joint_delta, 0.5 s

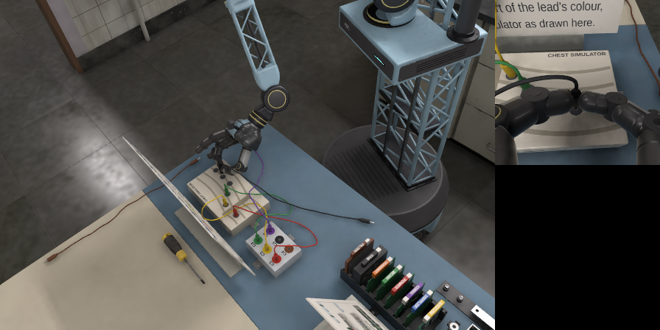R joints 22 62 39 129 7 -59 52, 729 173 83, 81 22 -55, 25 -97 -3, 4, tips 0 -16 158, 30 93 176, 0 11 161, -30 94 176. Torso joints 577. Base. Camera 817 1086 1157, -12 -63 -77, -93 34 -13

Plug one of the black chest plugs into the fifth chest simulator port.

R497515494493492493500496t500507496i500500500m500489494r500500500 B500500500
